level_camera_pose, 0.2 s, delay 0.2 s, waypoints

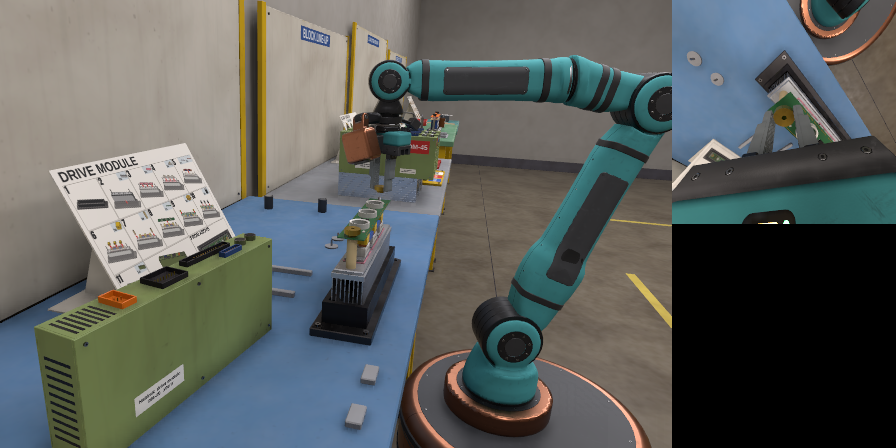R 111 224 1081, 0 100 0, 74 0 -67, 27. Camera 433, 1 28 96, 100 -4 0
R528556520500600500574500433027

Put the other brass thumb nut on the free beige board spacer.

R528558520500600500574500433000
